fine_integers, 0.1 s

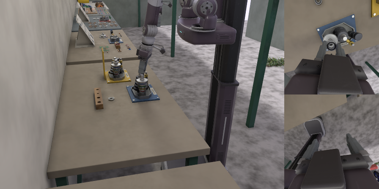R 240 -434 310, 0 0 -100, 0 -100 0, 94. L 370 159 167, 19 -7 -98, -32 -95 1, 34. Base. Camera 394 1502 648, -1 -90 -43, -100 2 -1
24002,-43406,31045,-31378,-10,-28,9400,37035,15877,16665,30448,-5058,3033,3390,0,0,0

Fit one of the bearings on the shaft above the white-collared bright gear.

23953,-43350,31078,-31387,-11,-43,9400,37056,15853,16614,30426,-5049,3077,2400,4,0,0
